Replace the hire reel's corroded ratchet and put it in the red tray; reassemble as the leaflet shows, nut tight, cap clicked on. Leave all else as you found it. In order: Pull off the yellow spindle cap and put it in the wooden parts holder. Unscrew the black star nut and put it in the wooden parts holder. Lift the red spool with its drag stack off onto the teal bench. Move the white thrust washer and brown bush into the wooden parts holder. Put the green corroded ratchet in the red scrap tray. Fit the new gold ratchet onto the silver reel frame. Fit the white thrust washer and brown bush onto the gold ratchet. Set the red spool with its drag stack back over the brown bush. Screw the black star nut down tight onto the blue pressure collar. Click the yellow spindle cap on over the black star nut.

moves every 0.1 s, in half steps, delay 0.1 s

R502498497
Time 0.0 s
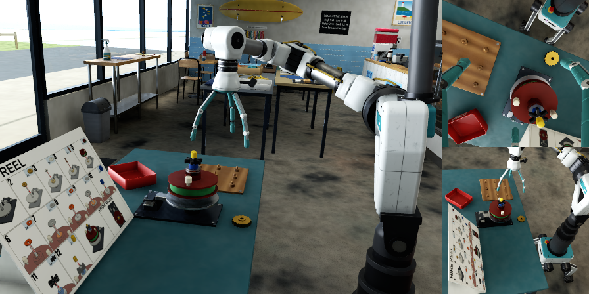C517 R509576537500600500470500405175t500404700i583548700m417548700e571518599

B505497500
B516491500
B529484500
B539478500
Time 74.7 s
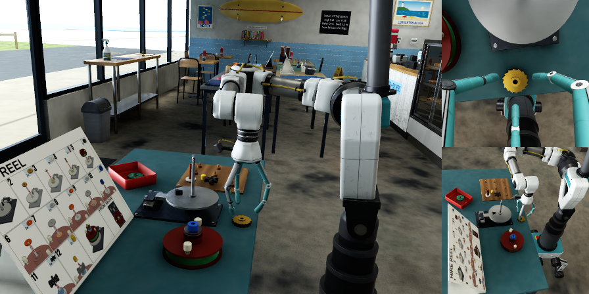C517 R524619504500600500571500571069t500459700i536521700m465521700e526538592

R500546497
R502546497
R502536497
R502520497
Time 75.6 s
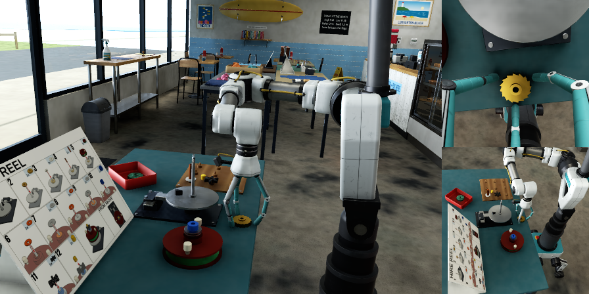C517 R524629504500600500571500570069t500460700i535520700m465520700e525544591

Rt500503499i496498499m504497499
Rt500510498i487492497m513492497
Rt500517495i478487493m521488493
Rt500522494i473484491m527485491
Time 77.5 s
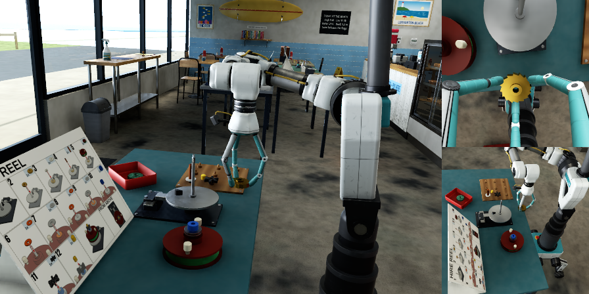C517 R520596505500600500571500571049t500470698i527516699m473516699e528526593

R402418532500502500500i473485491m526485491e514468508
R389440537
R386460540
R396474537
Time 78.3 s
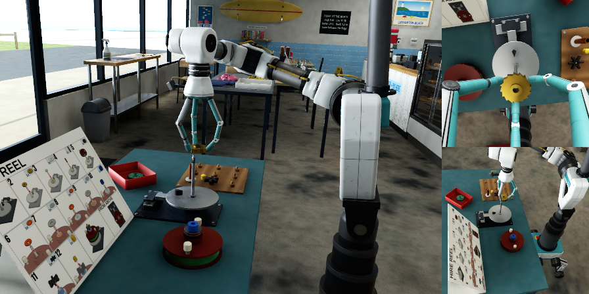C517 R489579516500600500572500570049t500470698i527516699m473516699e530520594

hold
hold
R501498498
hold
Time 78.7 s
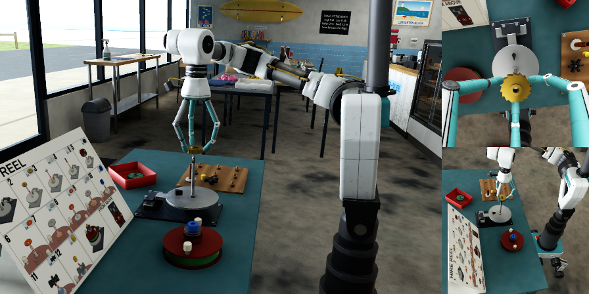C517 R487579517500600500572500570049t500470698i527516699m473516699e530521594

hold
R500500497
hold
hold
hold
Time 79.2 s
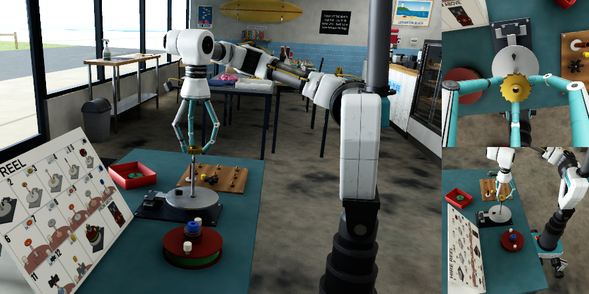C517 R487580517500600500572500570049t500470698i527516699m473516699e530521594

hold
R502498497
hold
R502502497
R502506497
R502510497
R502510497
R502510497
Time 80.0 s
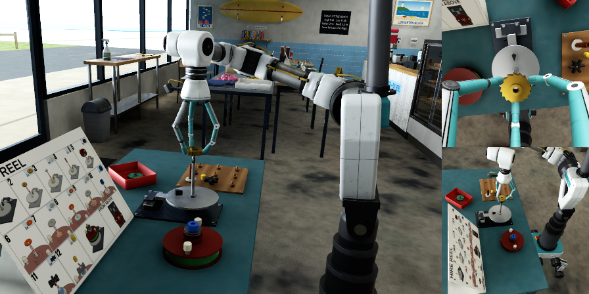C517 R487581517500600500572500570049t500470698i527516699m473516699e530521594

R501510498
R501512498
R501512498
R502512497
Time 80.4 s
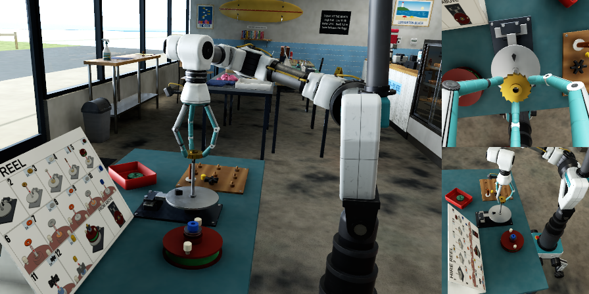C517 R487583517500600500572500570049t500470698i527516699m473516699e529523594

R502510497t500518496m527486491
R501510498
R500510497
R501512498
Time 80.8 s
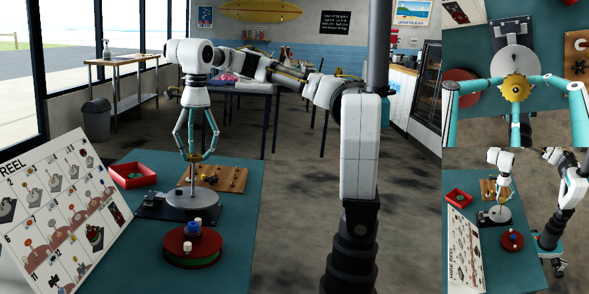C517 R487586517500600500572500570049t500470698i527516699m474516699e529524594

R502512497
R502510497
R502510497
R502508497
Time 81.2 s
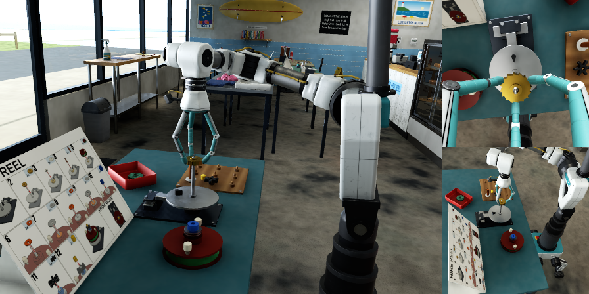C517 R487588517500600500572500570049t500470698i527516699m474516699e529525595

hold
hold
hold
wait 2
R501508498
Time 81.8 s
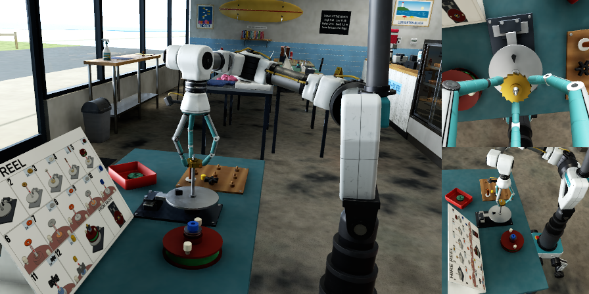C517 R487590517500600500572500570049t500470698i527516699m474516699e529526595

R501520498
R501540498
R501554498
R501566498
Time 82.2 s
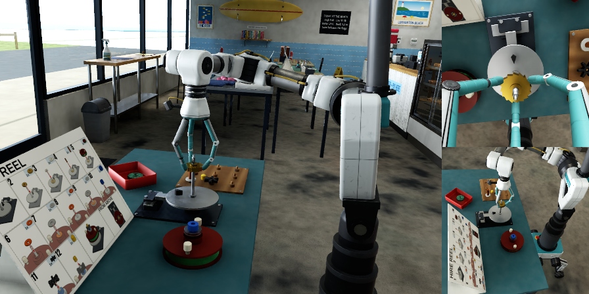C517 R487594517500600500571500570049t500470698i527516699m474516699e529528595

R501568498i472486491
R501570498e498532503
R501566498
R502554497
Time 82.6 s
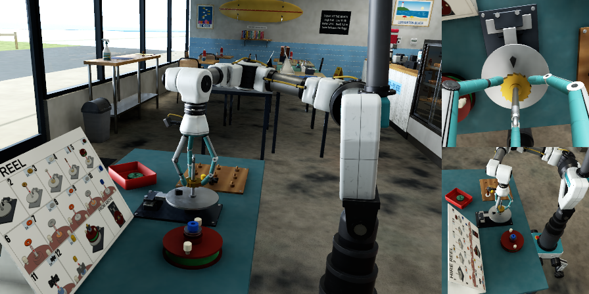C517 R487607517500600500572500570049t500470698i527517699m473516699e528534596

R502538497
R501520498
hold
hold
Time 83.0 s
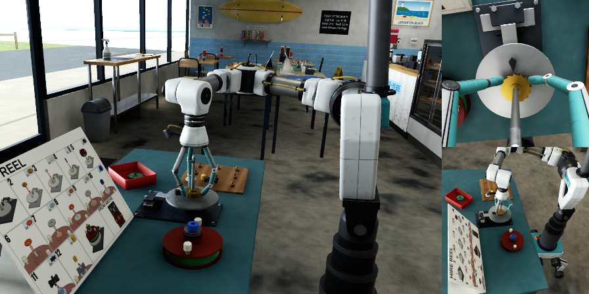C517 R487614517500600500571500570049t500470698i527517699m473516699e528537596

hold
Rt500509498i486492496m514493496
Rt500501500i500500501m500500501
Rt500499500i501500500m499500500
Rt500499500i501501500m499501500
Rt500498500i501501500m499501500
Rt500498500i502501500m498501500
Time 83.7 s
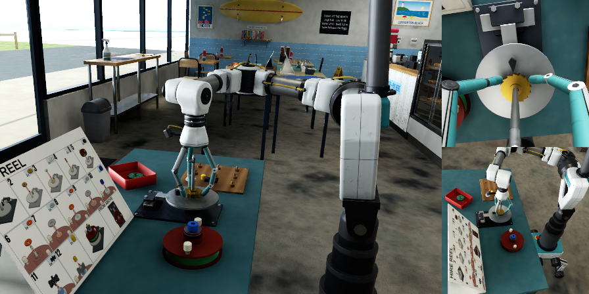C517 R487614517500600500572500570054t500467699i529518699m471517699e528538596

Rt500494500i505502500m495503500
hold
Rt500496501
hold
R502490497i501500500
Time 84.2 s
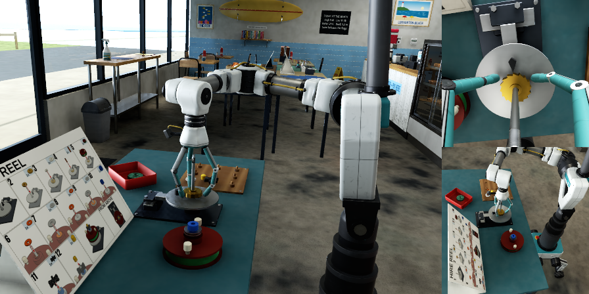C517 R487614517500600500572500570065t500461699i534520699m466520699e528538596

R502474497
R501446496
R500416497
R500390497
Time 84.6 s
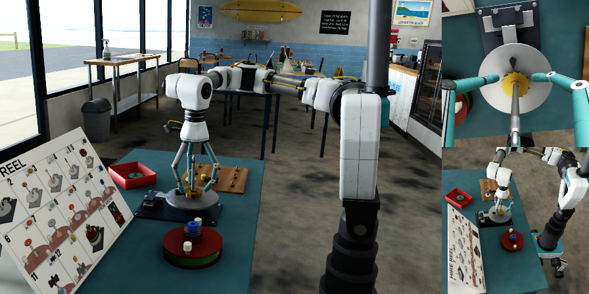C517 R487606517500600500572501570066t500461700i534520699m466520699e528534596

R502372497
R502370497
R503380500
R501406513
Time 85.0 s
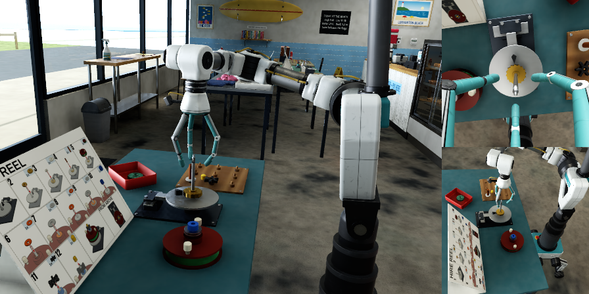C517 R487587517499600500572501570066t500461700i534520699m466520699e529526595

R498436530
R495468560
R493500590
R492524612t500505500i496498500m504497500e553518571
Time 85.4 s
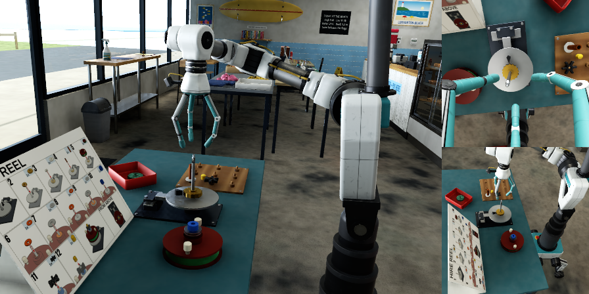C517 R486577524500600500572500570066t500461700i534520699m466520699e532520597

R493542622e558528575
R493552622t500505500i496498500
R493558622t500505500i496498500m504498500
R491562621i496498500m504498500
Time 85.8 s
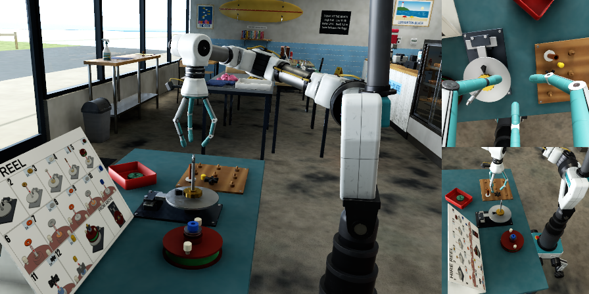C517 R485584545500600499571501570056t500466700i530518699m470517699e542525610

R492568616t500505499i494496499m507496499
R493574607t500501500i499499500m501499500
R493580593i500500501
R495576570i501501501m498501501
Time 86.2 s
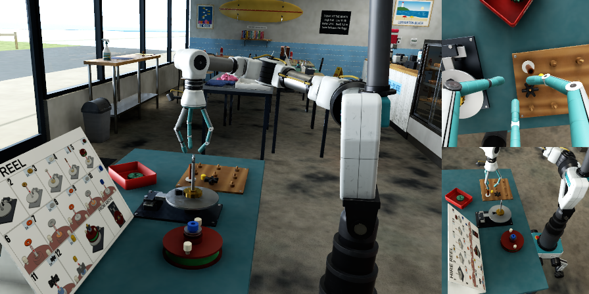C517 R483597565500600499572501570046t500470699i526515699m475514699e551532620

R497564542
R499544519
hold
R501506498
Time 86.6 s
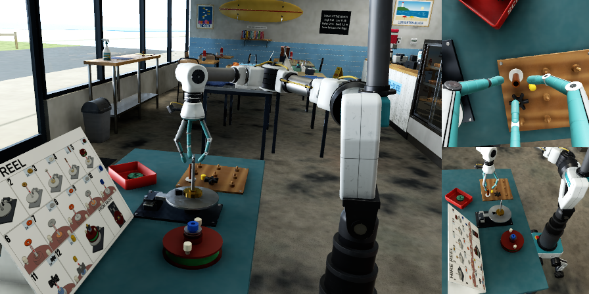C517 R482608573500600500571500570048t500470700i527516700m473515700e556538623

hold
hold
R501508498
R501522498
R501542498
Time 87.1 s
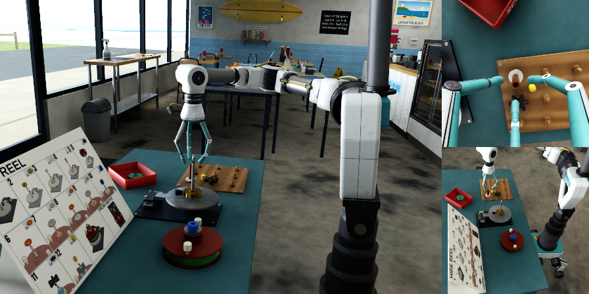C517 R482608573500600500572500570048t500470700i527516700m473515700e556539623

R501556498
R501564498e500524500
R501564498
R501554498
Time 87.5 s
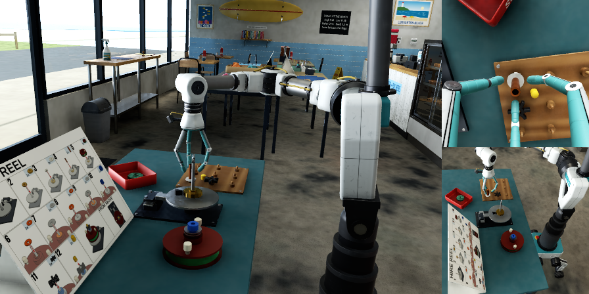C517 R482617574500600500572500570048t500470700i527516700m473515700e556543623

R502542497
R501522498
hold
R501500498
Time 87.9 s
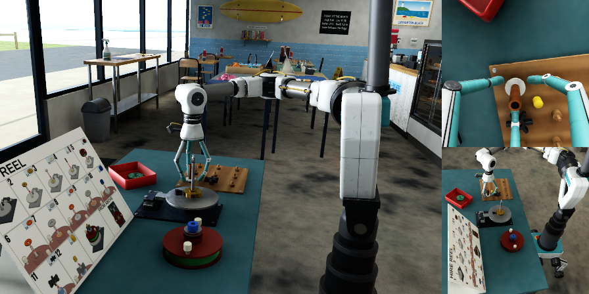C517 R482626574500600500572500570048t500470700i527516700m473515700e556546623

hold
Rt500506500i494497500m505497500
Rt500511500i490494500m510494500
Rt500507500i494496500m506497500
